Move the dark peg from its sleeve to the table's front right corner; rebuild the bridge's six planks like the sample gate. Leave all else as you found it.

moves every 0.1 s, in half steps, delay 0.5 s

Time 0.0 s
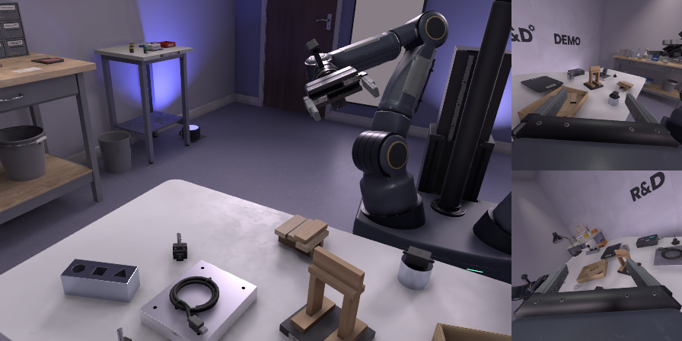C525 R546550438508507401409541495110e612524523 L638574374401507491491500600110e704515434

hold
R500500500502498501500
R503500500504494505500
R506504495506486509500
R511508489509480514460 L499498502
R516516479511474519460
R523522473513472520460
R527530465513472520500
R530536457514472521500
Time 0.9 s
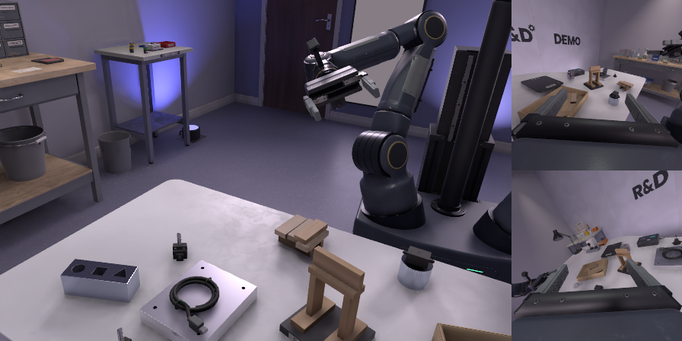C525 R547550437511509401408539493110e611524523 L638574374401507491491500600110e704515433

R533544450514472521500
R537548445513472520500
R539552442511472521500
R537552442513472523500
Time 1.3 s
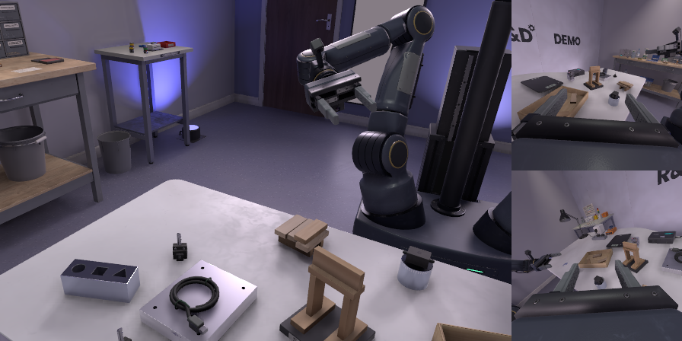C525 R552555431530521407406526476056e600520522 L638574374401507491491500600110e704515434

R539556439514472521500
R538556441513474520500
R538556441513472520500
R537554442514472521500
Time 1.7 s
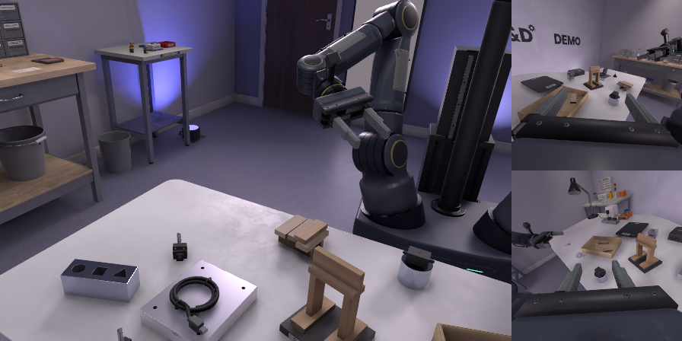C525 R558563421542534416409516461056e590518520 L638574374401507491491500600110e704515434

R533552447514474521500
R532550451511472521500
R527546458511472521500
R522540464514474521500
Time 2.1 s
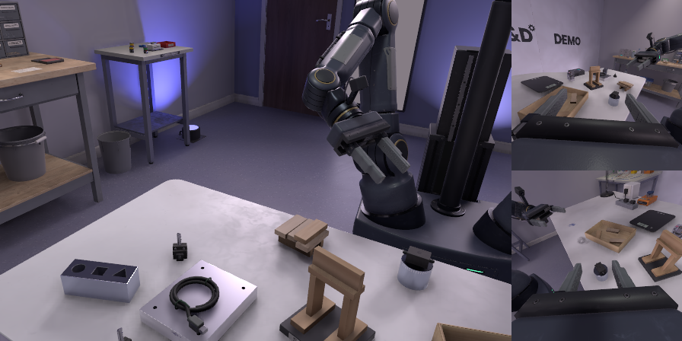C525 R567575408552549430418507444056e575514512 L638574374401507491491500600110e704515434

R519534472514474521500
R513530480513474520500
R509524489509476517500
R506518495507482513500
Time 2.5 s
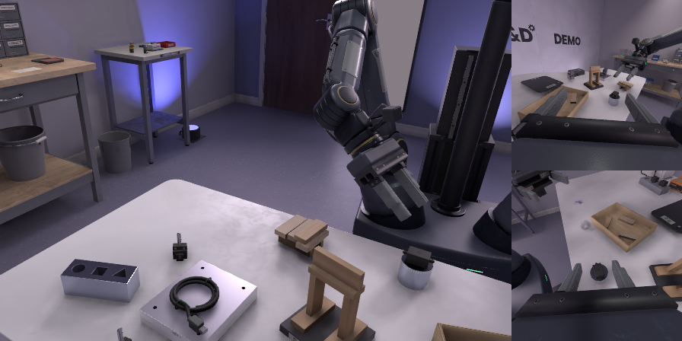C525 R574587397557563447431501428056e559514498 L638574374401507491491500600110e704515434

R506512499506490509500
R503508502502496504500
hold
R500502503
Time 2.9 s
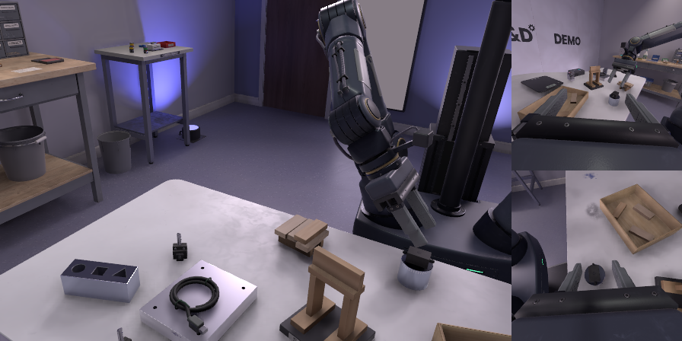C525 R577594391555576465446500416056e549517484 L638574374401507491491500600110e704515434

hold
R502500501
hold
hold
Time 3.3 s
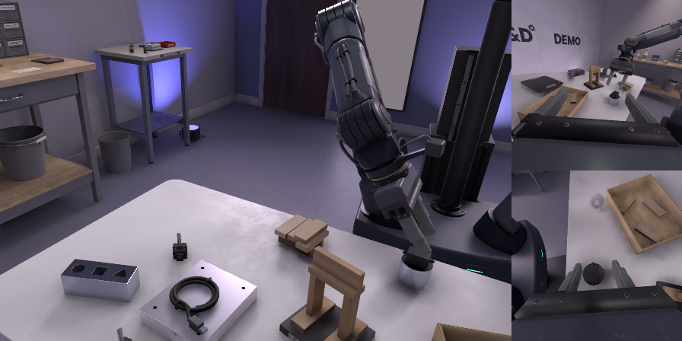C525 R578597390553580471452500412056e547518479 L638574374401507491491500600110e704515434

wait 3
R500498503
hold
R500498503
R500498503
hold
R499500504
R498504509500502500500
R495512514
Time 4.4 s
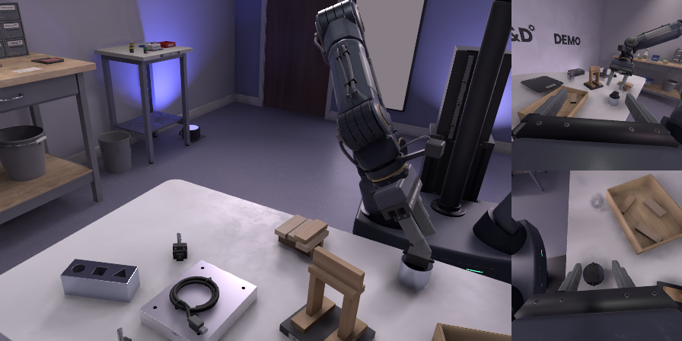C525 R579597390553580471452500412056e547518479 L638574374401507491491500600110e704515434

R495522516500504500500
R497532518500506500500
R504536511
R508534503
R506522499
R503508500500500500462
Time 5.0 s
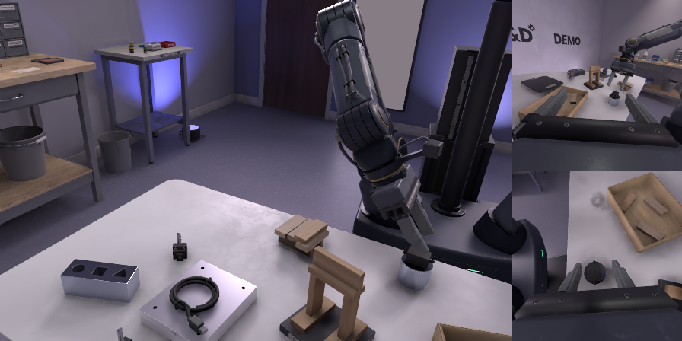C525 R578598392553580470451500413056e548518480 L638574374401507491491500600110e704515434

R503502502
R502502501
hold
hold
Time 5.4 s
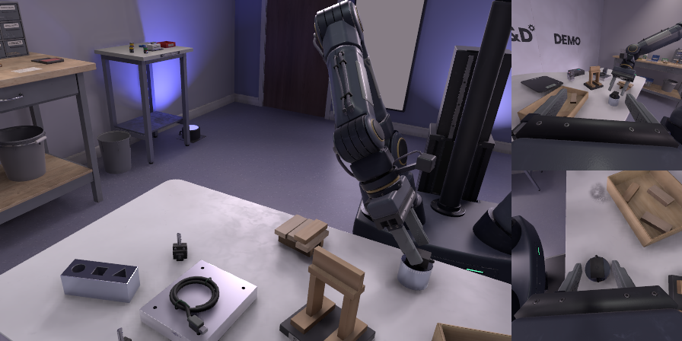C525 R578605394552580469449500414056e547518479 L638574374401507491491500600110e704515434

hold
hold
hold
R500494503500500500504
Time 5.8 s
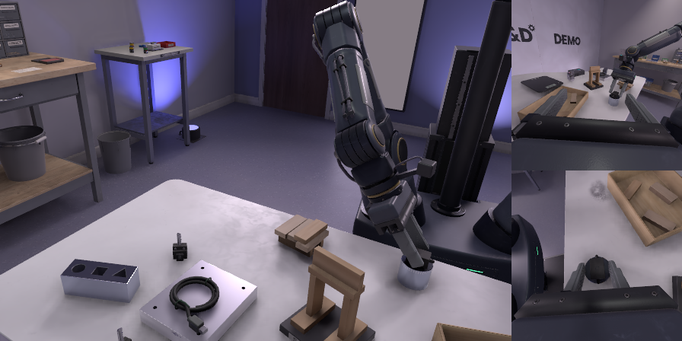C525 R579607394552580469449500414036e546519478 L638574374401507491491500600110e704515434

R500490503
R500484503
R502478501
R502474501
R500472503
R500470503
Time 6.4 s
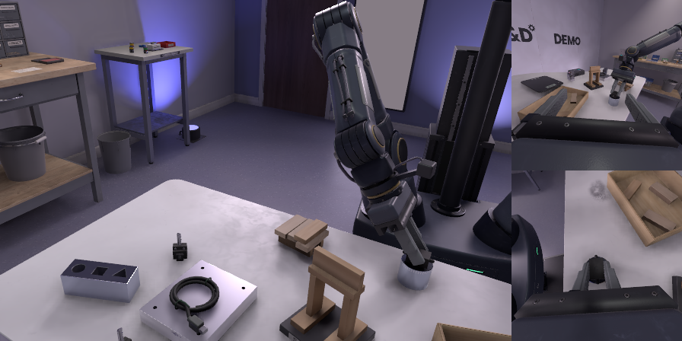C525 R579607393552580469449500414025e546519478 L638574374401507491491500600110e704515434

R502470501
R502476501
R500484503
R500490503
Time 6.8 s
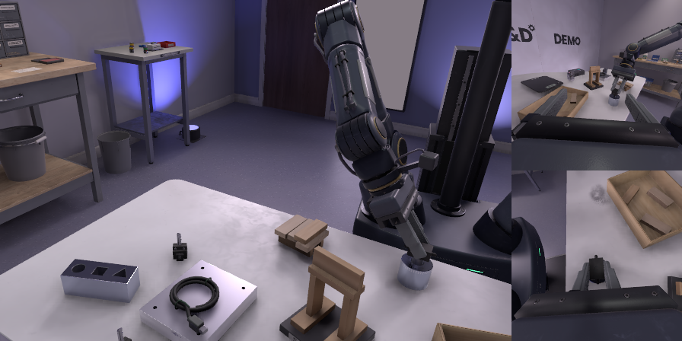C525 R579603393552580469449500414025e547518480 L638574374401507491491500600110e704515434

hold
hold
hold
R496494502500506500500
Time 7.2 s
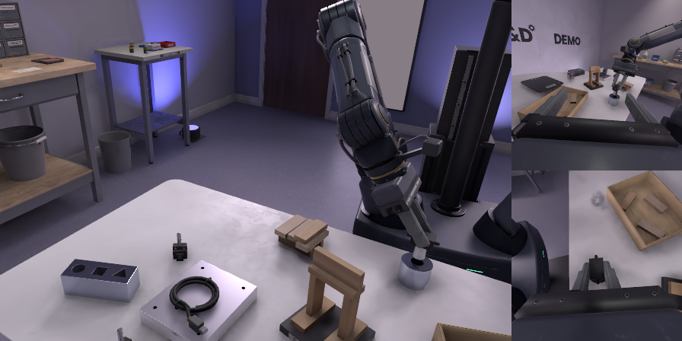C525 R579597393552580469449500414025e549517482 L638574374401507491491500600110e704515434

R490488507500512500500
R476480515500522500500
R459476524500532500500
R439478537500536500500
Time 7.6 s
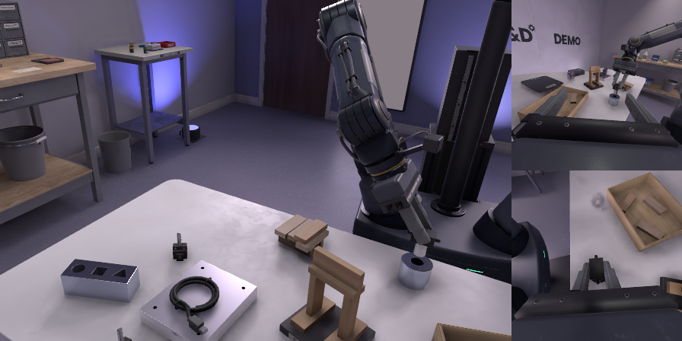C525 R579596394552580469449500414025e549517483 L638574374401507491491500600110e704515434

R422484549500536500500
R412490556500534500500
R405494561500534500500
R404500563500530500500
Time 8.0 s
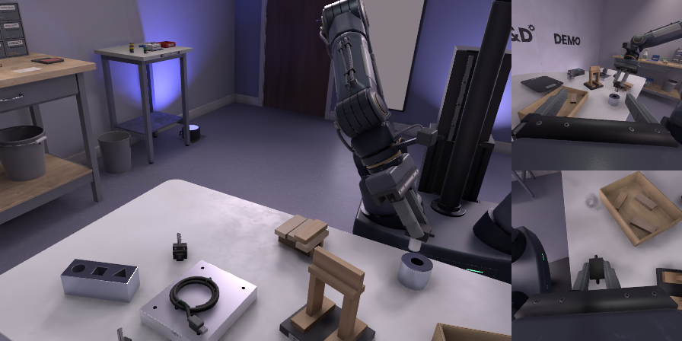C525 R574593396547580462436500423025e553515490 L638574374401507491491500600110e704515434

R404504563502528501500
R401506563502526501500
R401506563502524501500
R403508564500524500500
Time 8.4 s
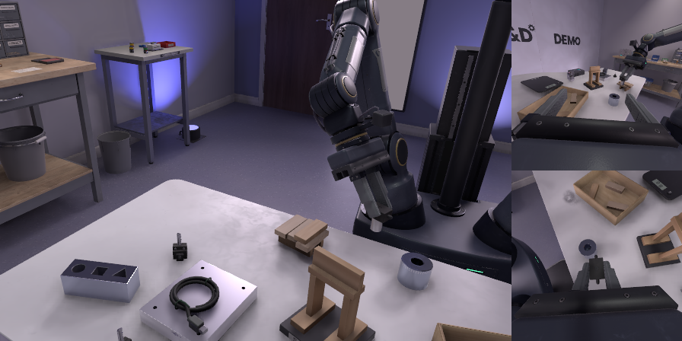C525 R558590405537579452421500439025e561514500 L638574374401507491491500600110e704515434

R403510564500524500500
R402512566502524501500
R400512565502524501500
R401512563500524500500
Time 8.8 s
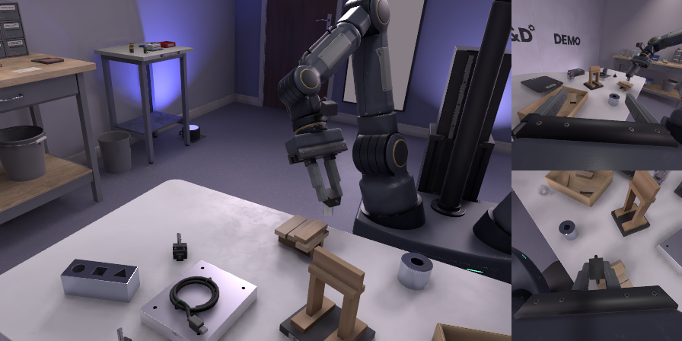C525 R537591418527580446410501457025e568514505 L638574374401507491491500600110e704515434

R405512561500524500500
R406514564500524503500
R406514564500524503500
R402516566500526500500
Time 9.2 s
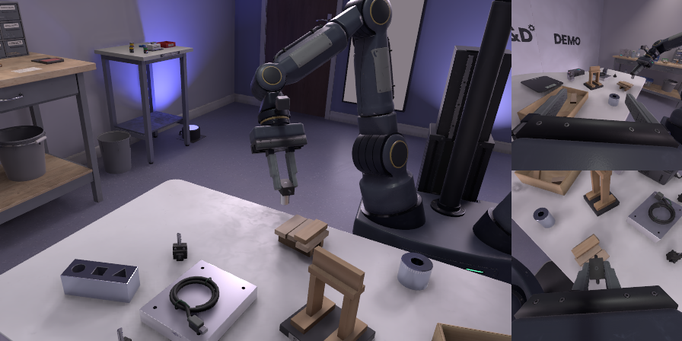C525 R516593432517580442404501473025e568513503 L638574374401507491491500600110e704515434

R403516564500526500500
R402516566500528500500
R406516564500530500500
R407518562500534503500
